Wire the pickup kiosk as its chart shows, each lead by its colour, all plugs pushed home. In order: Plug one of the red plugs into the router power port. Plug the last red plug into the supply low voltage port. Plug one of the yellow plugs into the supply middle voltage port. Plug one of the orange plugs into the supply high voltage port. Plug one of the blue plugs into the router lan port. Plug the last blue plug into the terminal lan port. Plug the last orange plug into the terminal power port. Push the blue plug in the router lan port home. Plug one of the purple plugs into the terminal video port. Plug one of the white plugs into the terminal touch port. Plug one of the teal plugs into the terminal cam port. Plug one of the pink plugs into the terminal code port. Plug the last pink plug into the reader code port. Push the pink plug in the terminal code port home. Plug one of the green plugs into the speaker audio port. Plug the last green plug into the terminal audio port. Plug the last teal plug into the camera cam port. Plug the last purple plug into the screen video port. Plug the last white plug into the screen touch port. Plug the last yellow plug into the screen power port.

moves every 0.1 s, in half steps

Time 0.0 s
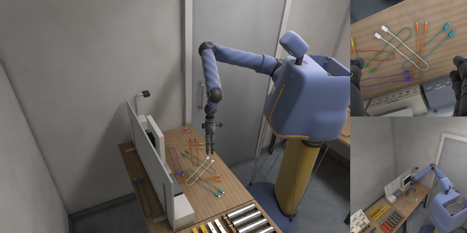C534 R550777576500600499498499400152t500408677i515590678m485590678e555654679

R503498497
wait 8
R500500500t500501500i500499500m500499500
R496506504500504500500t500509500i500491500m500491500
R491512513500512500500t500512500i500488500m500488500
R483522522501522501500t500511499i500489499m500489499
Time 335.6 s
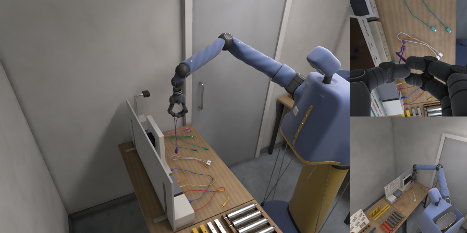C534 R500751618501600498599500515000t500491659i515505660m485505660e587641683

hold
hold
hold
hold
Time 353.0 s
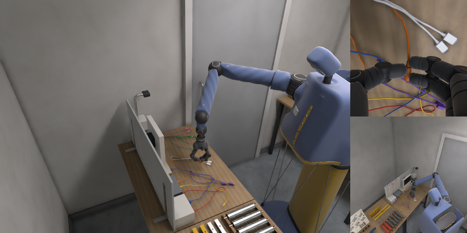C534 R537829587497599490599504514003t500486659i515509660m485512659e575692686

R458490478500558508500e492516488
R458494478500558508500
R458500478502560510500
R457498476502560510500
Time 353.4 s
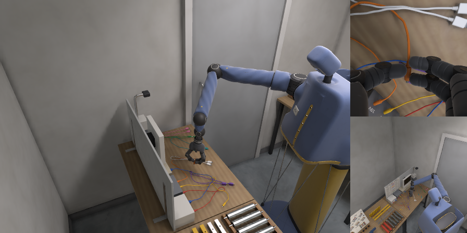C534 R527829583488599494595510470003t500486659i515509660m485512659e572695681

R457498476502558510500
R458500475505558510500
R455502475505558510500e475514433
R454506474506556508500e476516426
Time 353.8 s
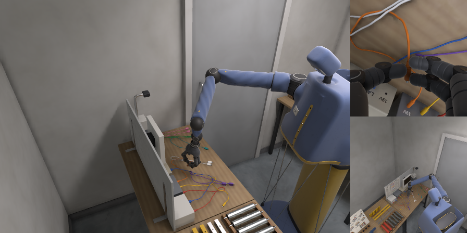C534 R516830578481598503573516434003t500486659i515509660m485512659e568699670

R449510472506554508500e477520419
R445516471507552507500
R441522470506544505500
R438534470504528504500
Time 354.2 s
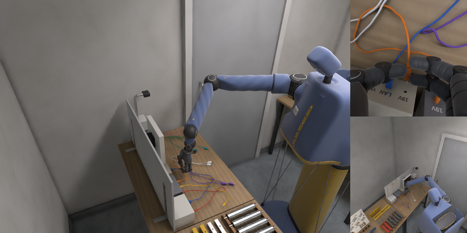C534 R504835573481597513545521413003t500486659i515509660m485512659e563704653

R441538473503512503500
R458528481
R478516488500500503500
R491504495
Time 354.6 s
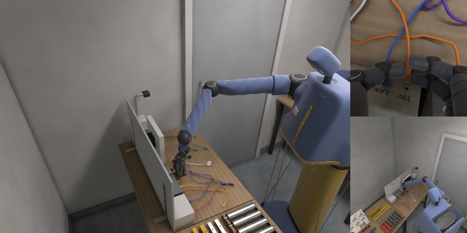C534 R496841570481597515542522412003t500486659i515509660m485512659e562710642

hold
hold
Ri500487492m500485491
hold
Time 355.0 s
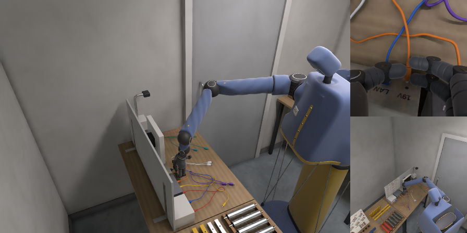C534 R496841569480597515543522412003t500486659i515509660m485512659e562710642

hold
hold
R500498500
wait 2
R504496498
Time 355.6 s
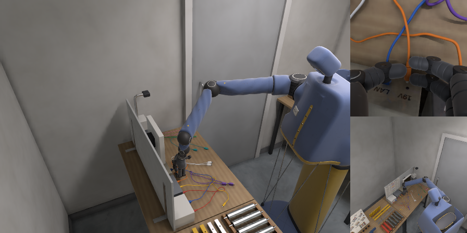C534 R495841570480597514543522412003t500486659i515509660m485512659e562710642

hold
R498496496499502501500
R495496493497502500500
R494496492496504499500
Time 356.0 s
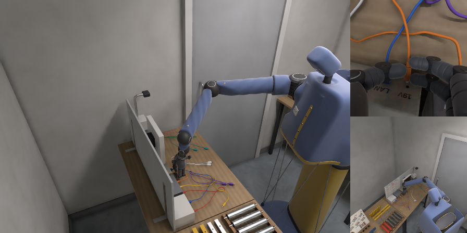C534 R495841569480597514542521412003t500486659i515509660m485512659e562710642

R493496493494504500500
R493500493
R493502493
R493500493
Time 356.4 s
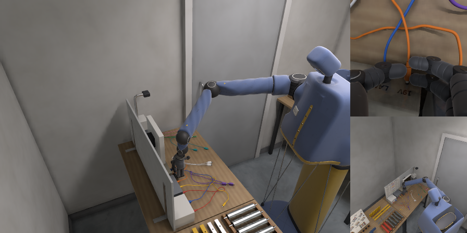C534 R493841568481597511540518410003t500486659i515509660m485512659e562711642

R491496495
R493496493
R491496495
R490496493
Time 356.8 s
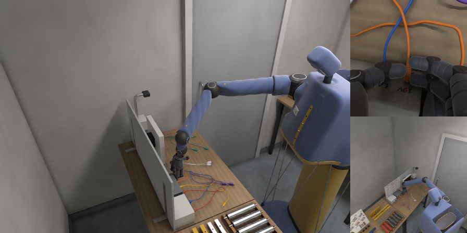C534 R492841567481597512540519410003t500486659i515509660m485512659e562712641

R488494492
R487496493t500518488m500485493
R487496493
R487496493
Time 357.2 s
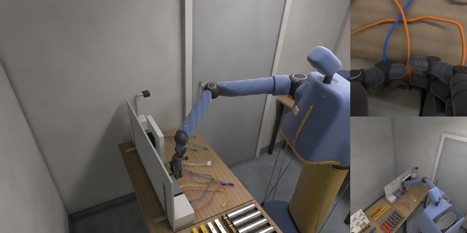C534 R490841567481597512540519410002t500486659i515509660m485512659e562712639

R486496492
R486496492
hold
hold
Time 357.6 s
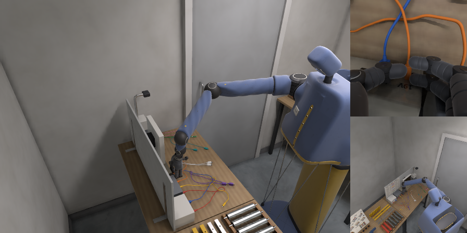C534 R490841567481597511540519410002t500486659i515509660m485513660e562712639

R501498499
hold
hold
hold
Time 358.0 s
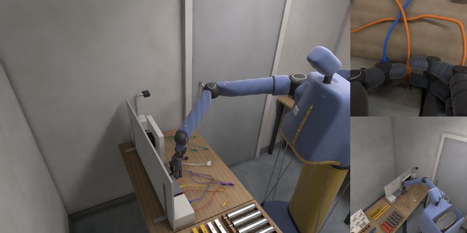C534 R490841567480597511540519410002t500486659i515509660m485513660e562712640

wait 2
R501496496m500485493
R503496497t500511493i500494495m500492496
Rt500499498i500504498m500501499
Rt500493500i500510499m500507500
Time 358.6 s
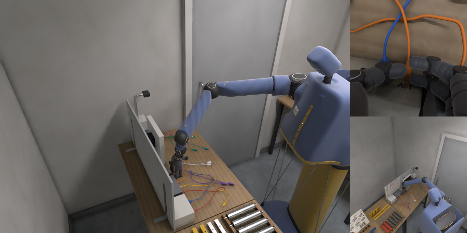C534 R490841567480597511540519410003t500486659i515510660m485513660e562712640

Rt500492500i500511500m500508500
Ri500508501m500508501
Rt500498500i500503501m500507501
hold
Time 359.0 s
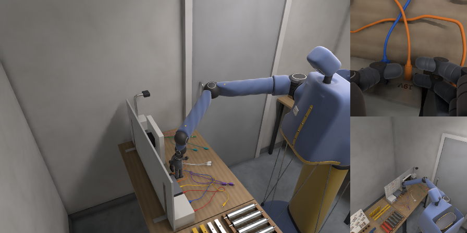C534 R490841567480597511540519410019t500478659i515520660m485519659e562712640

hold
Rm500503501
R503494497t500498500i500502500m500505501
R507482498
R516470501m500504501
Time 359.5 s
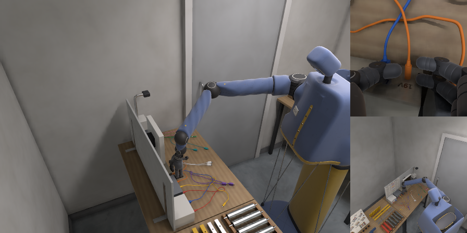C534 R490839567480597511540519410023t500477659i515521660m485524660e562711640

R544464508m500500501
R571464514m500497500
R587470515499500499500
R592478512498500496500e508488548
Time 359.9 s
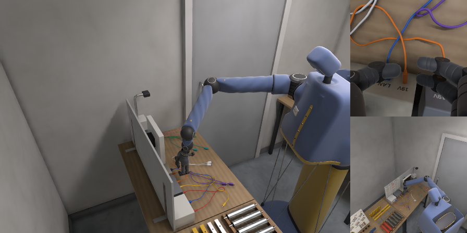C534 R503832569480597511540518410024t500476659i515522660m485523661e563707651

R586486489497498494500e504494522
R576488459497498494500e498482493
R561492434495498493500
R548494419495498493500e491484445
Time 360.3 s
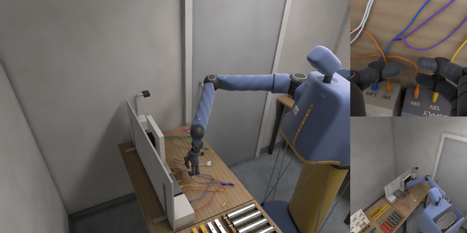C534 R519830562483598508542514410024t500476659i515522660m485523660e563703651

R543498415494498495500e490496440
R540494415496498496500e493506445
R543496418494498495500e495516449
R540494415494498495500e496516448
